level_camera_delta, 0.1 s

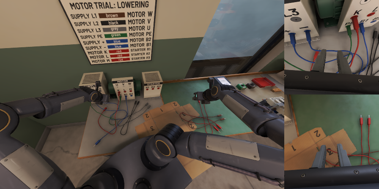R 377 534 386, 2 89 46, 100 0 -4, 24. L -270 586 416, 6 88 47, 99 1 -14, 24. Base. Head -31 52. Camera 749, 0 78 62, 100 0 0

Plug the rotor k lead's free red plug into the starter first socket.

R500500500 L458522470500517500500 B500500500
